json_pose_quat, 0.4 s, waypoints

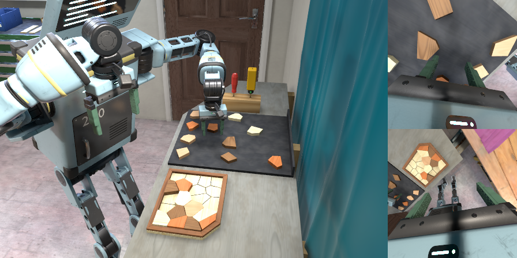R 399 -167 446, 0 0 -100, 0 -100 0, 110. L 303 364 81, 1 -1 -100, -73 -69 0, 64. Base. Camera 998 -584 877, -54 64 -55, 78 63 -3
{"right": {"position": [0.399, -0.167, 0.446], "rotation": [0.002, -1.000, 0.001, -0.001], "gripper": 0.110}, "left": {"position": [0.303, 0.364, 0.081], "rotation": [0.002, 0.918, -0.397, 0.006], "gripper": 0.064}, "base": [0.000, 0.000, 0.000]}

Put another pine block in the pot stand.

{"right": {"position": [0.399, -0.167, 0.447]}, "left": {"position": [0.289, 0.486, 0.078], "rotation": [0.002, 0.992, -0.127, 0.007]}}
